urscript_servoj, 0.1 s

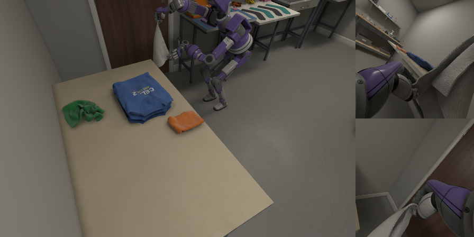R joints 154 -10 -90 32 49 -109 80, 690 -61 1067, 17 -26 -95, 54 -78 31, 0, tips 16 43 122, 21 56 125, 4 55 124, -13 51 122. L joints 81 2 -69 89 134 104 -30, 633 -15 788, 96 -10 -27, -16 -97 -20, 0, tips 16 -42 123, 22 -55 125, 4 -54 124, -13 -50 122. Torso joints 223. Base. Camera 1343 1403 1697, -34 -59 -73, -88 48 2
servoj([2.6835, -0.1798, -1.5649, 0.5524, 0.8482, -1.9037, 1.3925]) # right
rq_move(255) # right
set_thumb([0.016, 0.043, 0.122]) # right
set_index([0.021, 0.056, 0.125]) # right
set_middle([0.004, 0.055, 0.124]) # right
set_ring([-0.013, 0.051, 0.122]) # right
servoj([1.4158, 0.0335, -1.2108, 1.5578, 2.3322, 1.8080, -0.5206]) # left
rq_move(255) # left
set_thumb([0.016, -0.042, 0.123]) # left
set_index([0.022, -0.055, 0.125]) # left
set_middle([0.004, -0.054, 0.124]) # left
set_ring([-0.013, -0.050, 0.122]) # left
set_torso([0.223])
set_base([0.000, 0.000, 0.0000])

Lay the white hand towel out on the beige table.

servoj([2.6830, -0.1340, -1.5535, 0.6419, 0.8546, -1.9142, 1.4073]) # right
set_thumb([0.018, 0.058, 0.115]) # right
set_index([0.020, 0.043, 0.120]) # right
set_middle([0.004, 0.051, 0.123]) # right
servoj([1.4222, 0.1325, -1.2600, 1.6480, 2.3296, 1.7206, -0.5887]) # left
set_thumb([0.017, -0.059, 0.116]) # left
set_index([0.020, -0.043, 0.120]) # left
set_middle([0.004, -0.050, 0.123]) # left
